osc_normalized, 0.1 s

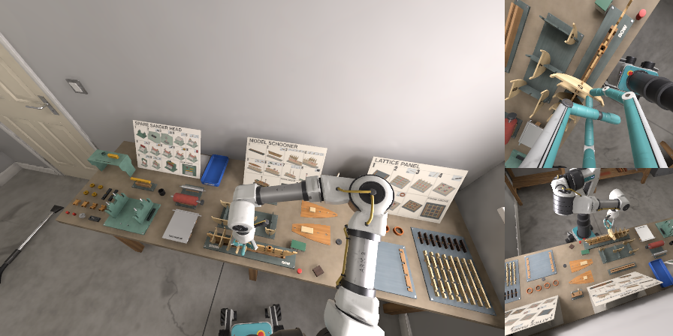R 403 1 158, 6 -3 -100, -96 26 -7, 33, tips 0 53 154, 6 5 198, -6 4 198. Camera 111 -10 1030, 62 -4 -78, -6 -100 0

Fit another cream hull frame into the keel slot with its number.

[0.002, -0.004, -0.052, 0.000, 0.000, 0.000, 0.65, 0.000, 0.000, 0.000, 0.000, 0.000, 0.000, 0.000, 0.000, 0.000]
